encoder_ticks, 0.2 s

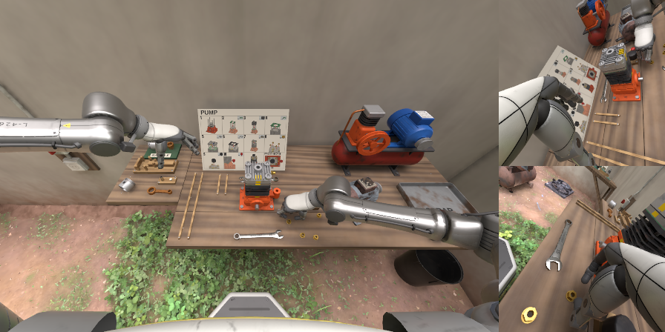R joints 32 59 -68 122 60 -41 -15, 453 -164 33, 0 0 -100, 18 98 0, 15, tips 16 29 122, 18 73 123, 7 47 80, -11 43 71. L joints 77 84 -89 132 73 -34 21, 548 234 280, 0 0 -100, -62 79 0, 104, tips 9 10 133, 25 -111 135, 7 -113 136, -11 -113 132. Torso joints 781. Base. Head 0 49. Camera 133 0 717, 66 0 -75, 0 -100 0
2410,2724,1277,3437,2728,1586,1877,15,16,29,122,18,73,123,7,47,80,-11,43,71,2926,3003,1034,3550,2875,1661,2287,104,9,10,133,25,-111,135,7,-113,136,-11,-113,132,781,0,0,2048,2049,2602

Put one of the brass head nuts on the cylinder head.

2375,2706,1291,3425,2667,1587,1931,15,16,29,121,17,73,123,7,47,80,-10,43,71,2926,3003,1034,3550,2875,1661,2288,103,9,10,133,25,-112,135,7,-113,136,-11,-113,132,781,0,0,2048,2049,2602
